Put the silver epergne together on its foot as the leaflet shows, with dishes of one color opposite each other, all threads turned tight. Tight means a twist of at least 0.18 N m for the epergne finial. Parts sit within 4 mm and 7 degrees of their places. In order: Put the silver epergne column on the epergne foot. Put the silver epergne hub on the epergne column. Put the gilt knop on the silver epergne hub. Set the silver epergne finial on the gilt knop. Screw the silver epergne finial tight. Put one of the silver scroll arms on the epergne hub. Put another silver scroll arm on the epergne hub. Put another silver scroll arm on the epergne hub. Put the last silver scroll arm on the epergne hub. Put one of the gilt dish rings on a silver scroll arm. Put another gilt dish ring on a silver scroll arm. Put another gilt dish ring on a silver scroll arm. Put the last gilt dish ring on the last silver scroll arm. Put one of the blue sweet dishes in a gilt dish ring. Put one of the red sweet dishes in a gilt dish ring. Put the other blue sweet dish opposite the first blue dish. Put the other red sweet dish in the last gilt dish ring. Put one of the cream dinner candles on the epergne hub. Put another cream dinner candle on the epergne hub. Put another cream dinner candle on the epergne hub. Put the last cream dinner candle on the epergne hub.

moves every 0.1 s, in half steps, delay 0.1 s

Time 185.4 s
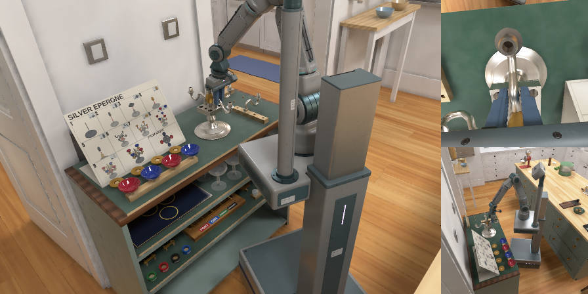C533 R487666585491599510429501429029e546548542

R501500501
hold
R501488499
R503470497
R513462509500488500500
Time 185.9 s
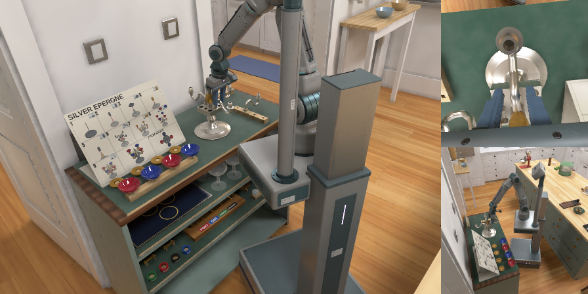C533 R487665585491599510429501429030e547548542

R534466529500468500500
R551490551500450500500
R563514561501436501500
R567534565501430501500
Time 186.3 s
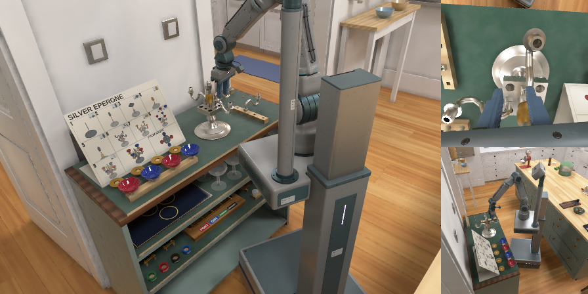C533 R493659590489599508444501417030e552547539

R570538568499426501500
R570538568499426501500
R570538568501428501500
R569538567501432501500
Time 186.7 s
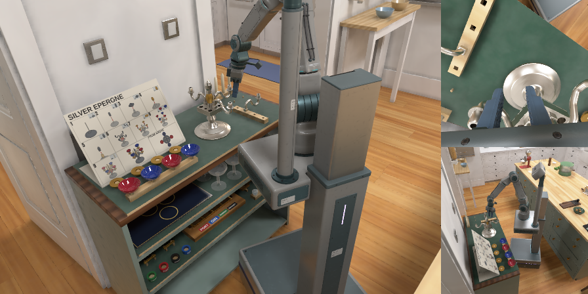C533 R507666603486599500491499400030e557550551

R567536565500432500500
R569536567500430500500
R569536564501426501500
R560530556500434503500
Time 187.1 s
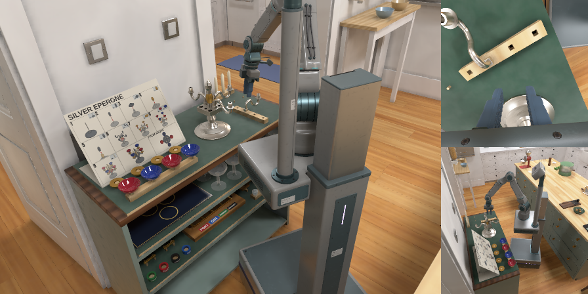C533 R521674616486599493539499408030e565556566

R545522542500450500500
R526514525500472500500
R510506510500488500500
hold
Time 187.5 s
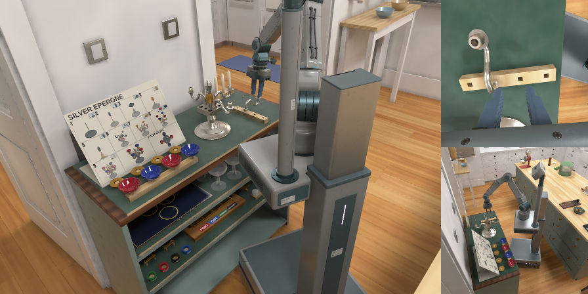C533 R531679625488599488569499428030e572563575

hold
hold
hold
R485510513
R467520527
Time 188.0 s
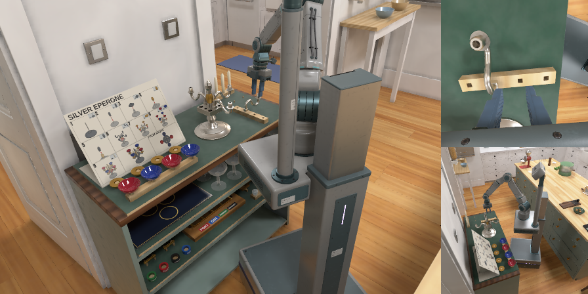C533 R532679626488599488570499429030e572563576

R456536536500498500500
R460546534
R474552519
R486550506
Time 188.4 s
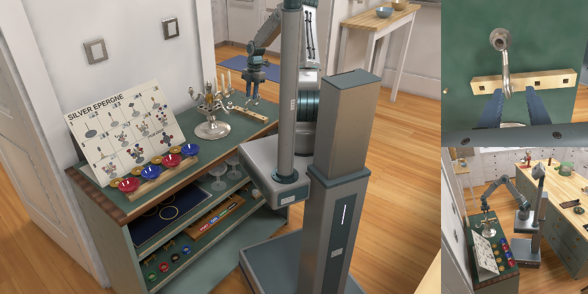C533 R525685632489599488571499429030e568570584

R496532499
hold
hold
R500498500500500500470
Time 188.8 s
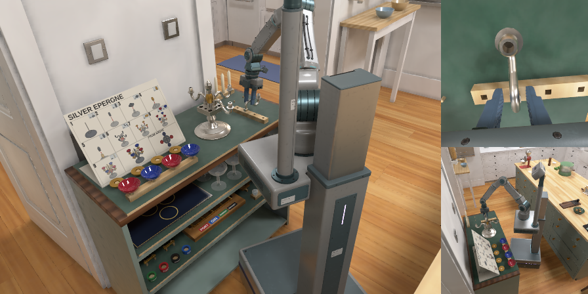C533 R523692633489599488571499429030e567574588

hold
R500500500
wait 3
R501478499
R501454496500504500500
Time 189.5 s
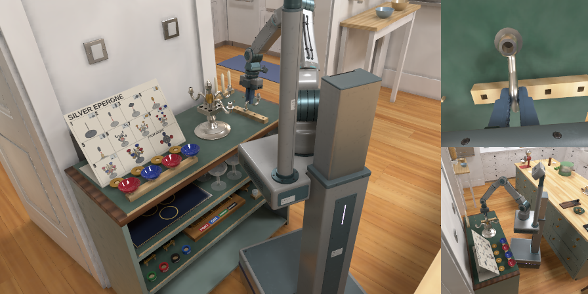C533 R523692632489599488571499429011e567574588

R499428477500520500500
R498414455501542499500
R498412432501560499500
R499418419500572500500
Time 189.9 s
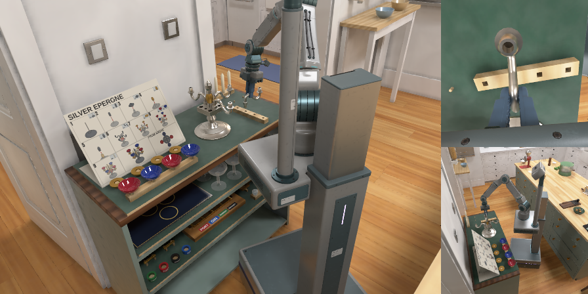C533 R523680628487599490560500420011e567565578

R497426415500578500500
R497426415499578499500
R495424414499578499500
R495426414499580499500
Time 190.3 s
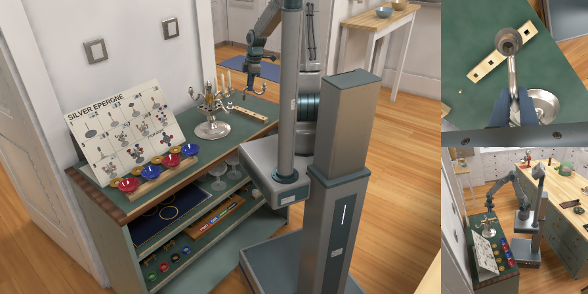C533 R522664612485599499511500401011e563550553

R488432413499582499500
R477440410500584500500
R459452410500586500500
R444464410497588500500
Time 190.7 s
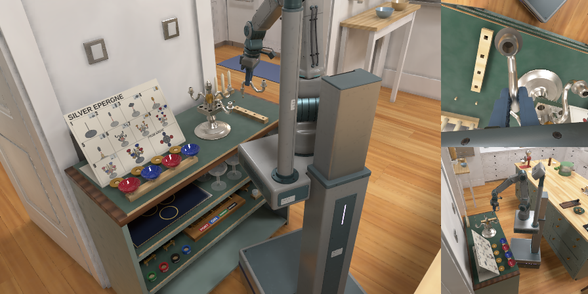C533 R519650594487599507455501411011e560544524

R433478416497586500500
R426490423497584500500e485504464
R421500438499580501500
R422504452499578501500
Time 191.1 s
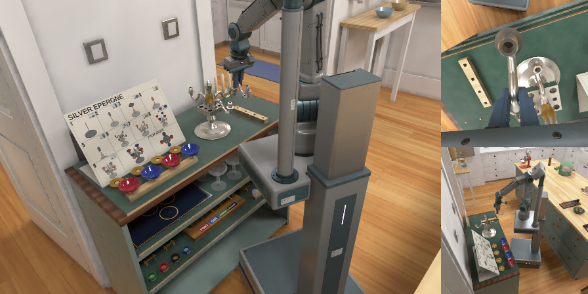C533 R506645577494599513412501452011e558544509

R425508472499572501500
R430510490499568501500
R431514504499566501500e488514645
R426520524499570501500e464528647
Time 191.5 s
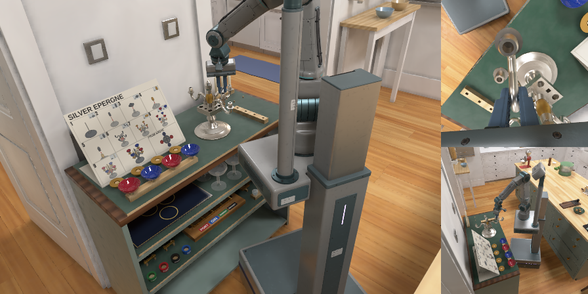C533 R491646570501599514400501501011e557544524

R420528545499576501500
R419534561500580500500
R425538566500578500500
R445540550501556501500
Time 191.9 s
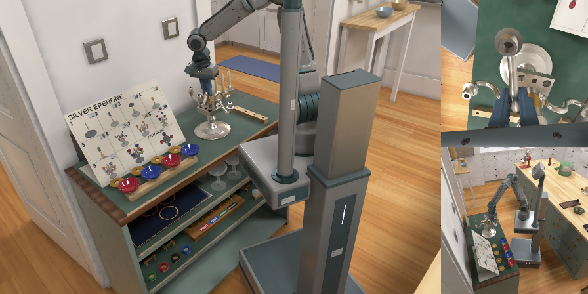C533 R475651578508599511413502550011e546552552

R471542528501528501500
R492530509501510501500
hold
hold
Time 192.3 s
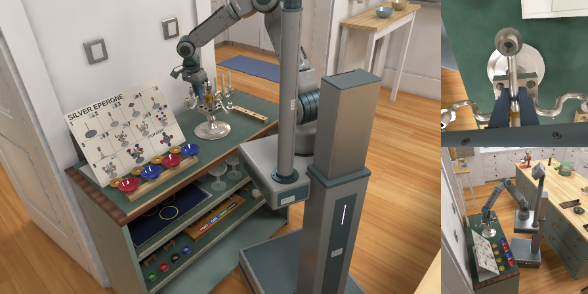C533 R468659585511599509429501571011e536559561

R503498500
hold
hold
R500500500
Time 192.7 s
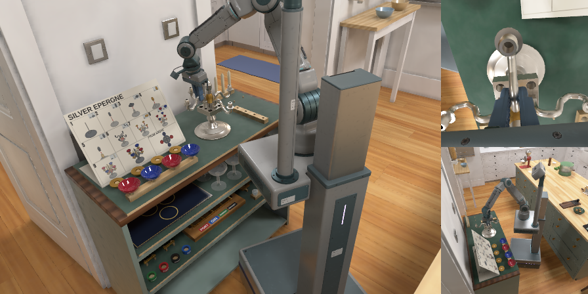C533 R468660585511599510430501571011e536559561

R500504500
R500508500
R500510500
R500512500
R500512500
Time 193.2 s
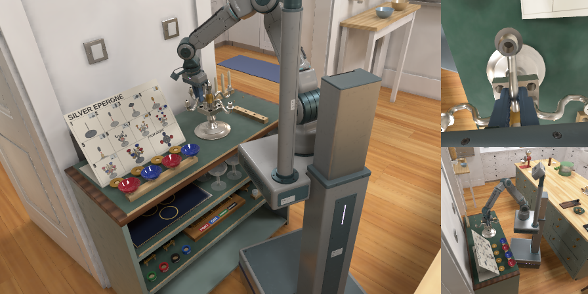C533 R468661585511599510430501571011e535559562

R501512499
R501512499e500506511
R501512499
R501512501
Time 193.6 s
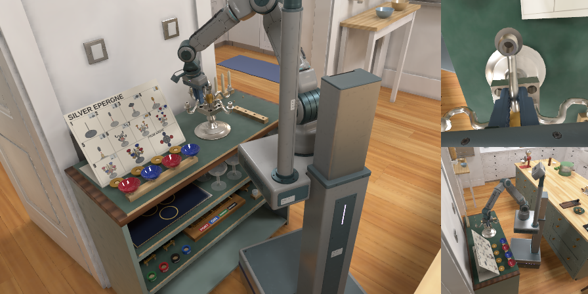C533 R468663585511599510429501571011e535560563

R500512500
R501508499
R501504499
R500500500
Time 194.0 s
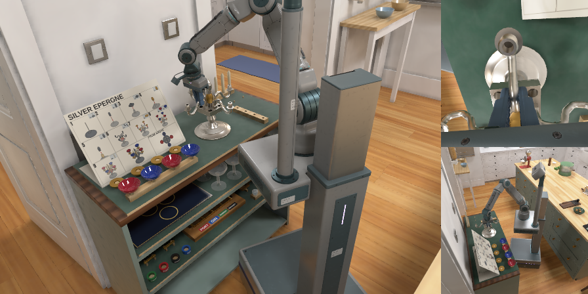C533 R468666585511599510429501571011e534561564

hold
hold
hold
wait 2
R500500500500500500519
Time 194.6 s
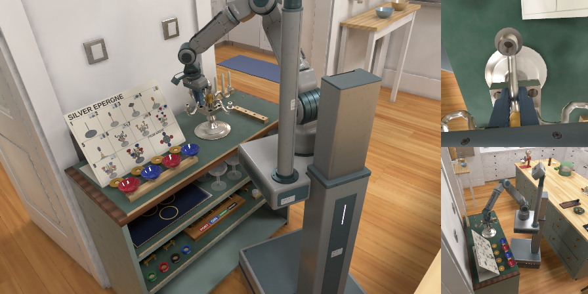C533 R468666585511599510430501571011e534561564

hold
hold
hold
R501494499
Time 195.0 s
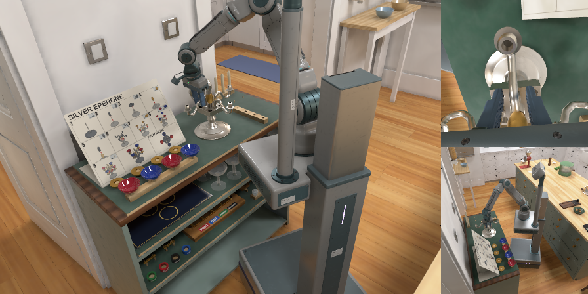C533 R468666585511599510429501571030e534561564

R501478499
R496460493500496500540
R481450479501490499540
R465454459504478498534
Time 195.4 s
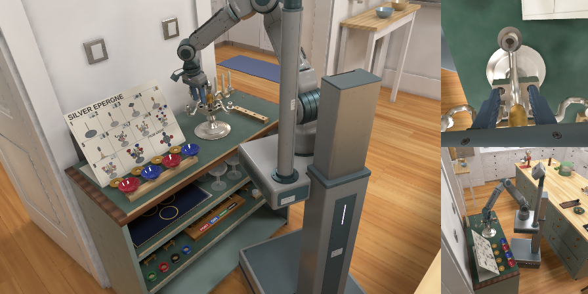C533 R467660584511599510428501570054e535560562

R448474441507458496500
R441498431510440495500
R439526430510434495500e452520499
R442548436511436497500e448528503
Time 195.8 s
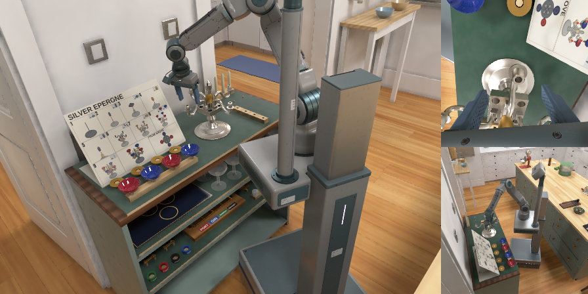C533 R456657573509598518410500544072e531559558

R449568447513434498500e446530505
R456582456513430501500e449530502
R465590462511432502500e451532506
R468592467511436502500e451538506
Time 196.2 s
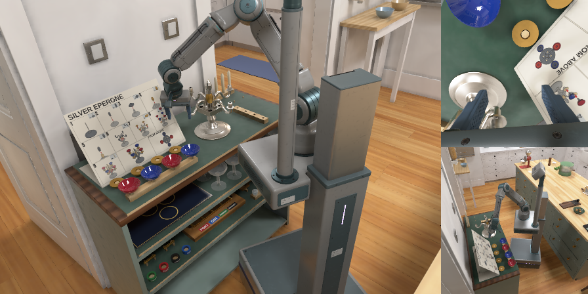C533 R445673561497595530400500492072e517567559

R469592469511440502500e448540503
R472586471510446501500e450540500
R478568477507458501500e460532499
R485546484506472503500e473524500
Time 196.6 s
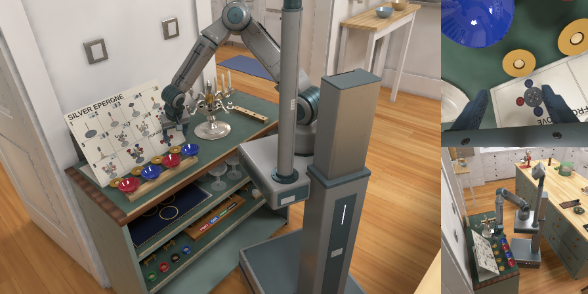C533 R440689556486593533409501458072e509573560

R494522492503486503500e489512500
Re497504500
hold
hold
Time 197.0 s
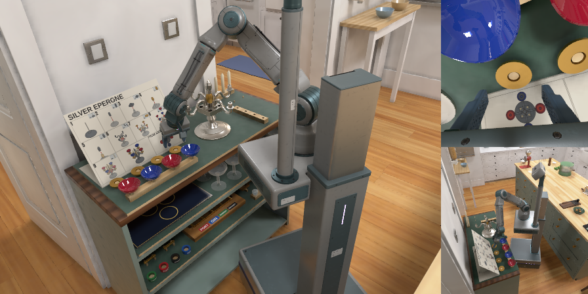C533 R439694554482593533414501449072e506576560

hold
R500518500
R500538500
R499550499
R501546499
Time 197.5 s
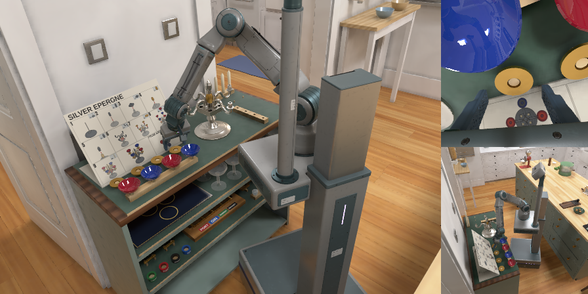C533 R439700554482593533414501450072e503580560

R501528499
hold
hold
R500498500500500500460
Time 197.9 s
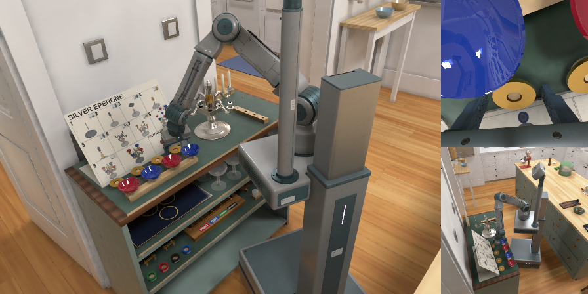C533 R439703554482593533414501450072e501582560

R500500500500500500460
R500500500500500500460
R501500499500500500490
R501500499500500500490
R500500500500500500490
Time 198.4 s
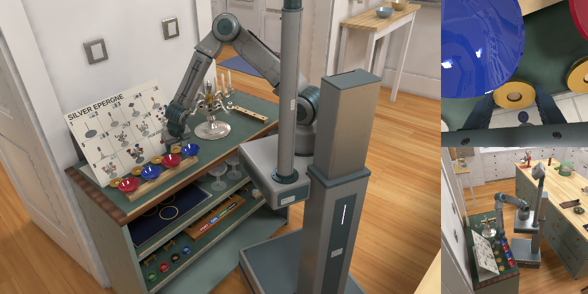C533 R439703554482593533414501450053e501582560

hold
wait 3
R503478500
R507454501500502500500
R526426505500508500500
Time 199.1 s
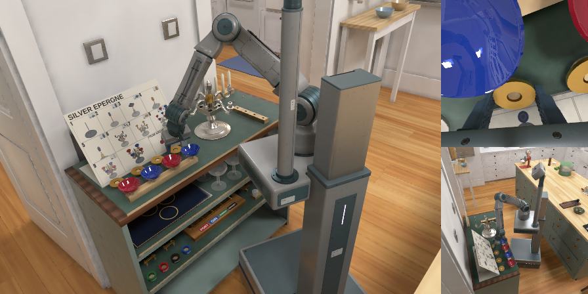C533 R439702554482593533414501450053e501581560

R546412510500514500500e565434492
R563406512500518500500e580426487
R570406513499520499500
R573408513499522499500
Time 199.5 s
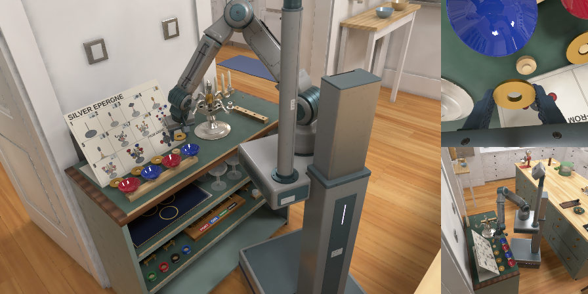C533 R447685556484593534410500457053e514568558

R573408513499522499500
R576412519500524500500
R579416524500524500500
R583426537499524499500
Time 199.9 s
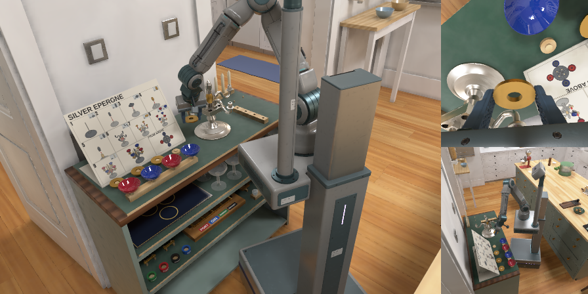C533 R463665559490593536404500474053e538551545

R585440549499524499500
R584460565499524499500
R583476575500524500500
R579488585500524500500
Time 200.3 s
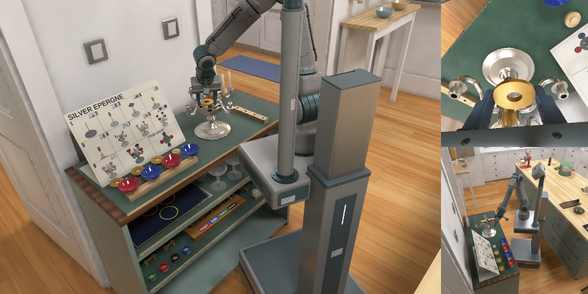C533 R478654567495593536401500488053e550546535

R571496594500524500500
R559500601500522500500
R548500607500522500500e507508548
R535498609500522500500
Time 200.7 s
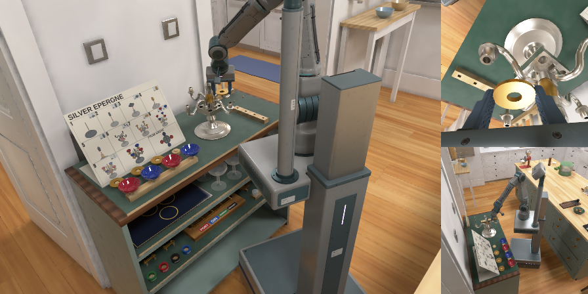C533 R493653586501593536400500504053e554545532

R524500612500522500500
R514502611500522500500
R511504603500520500500
R508518570500514500500
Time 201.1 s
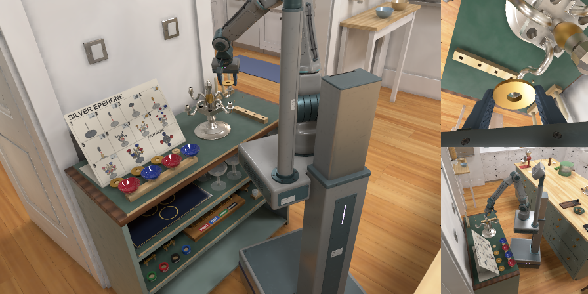C533 R499653608507594534402500520053e555548547

R503532535
R499526510
hold
R501500499
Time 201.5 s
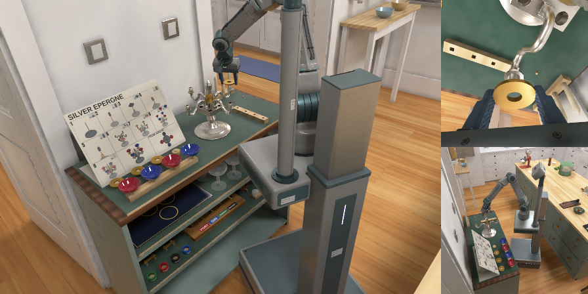C533 R500658618509594534403500526053e553552556

hold
hold
R500504500
R500508500
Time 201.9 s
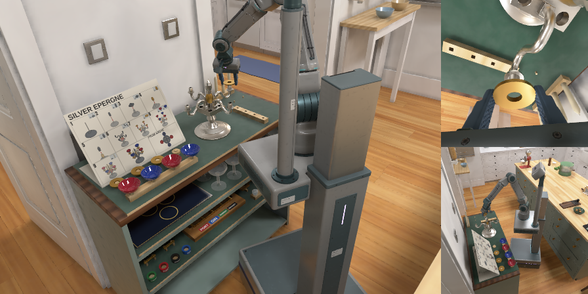C533 R500658618509594534403500526053e553552556

R500512500
R500512500
R501512499
R500512500
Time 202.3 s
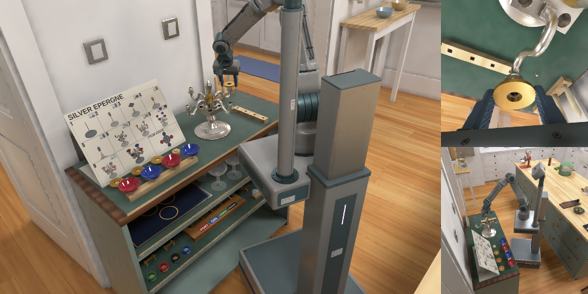C533 R500661618509594534403500526053e553553557

R499512499
R499512499
R500512500
R500512500
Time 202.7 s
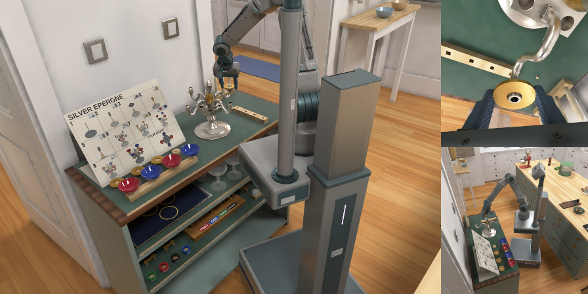C533 R500663618509594534403500526053e552553558

R500510500
hold
Re504502504
hold
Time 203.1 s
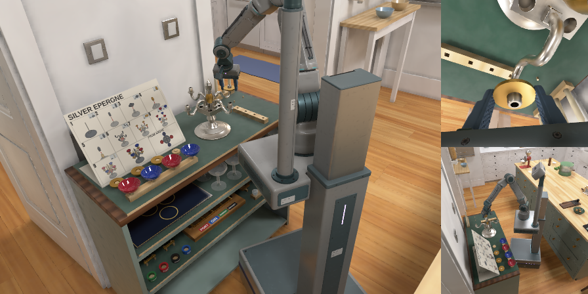C533 R500665618509594534403500526053e551554559

hold
hold
R500500500500500500519
hold
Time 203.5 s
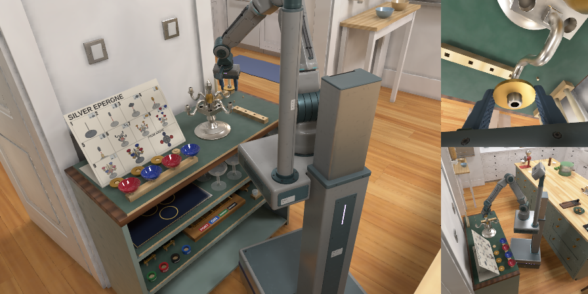C533 R500665618509594534403500526053e552554560

hold
hold
R500492500
R499472499
R491450489
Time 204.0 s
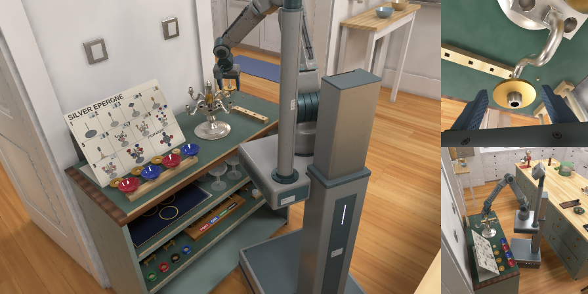C533 R500664618509594534403500526072e552554560

R473436470501496501500
R454432449501492499500
R438438434501488499500
R431446427500488500500
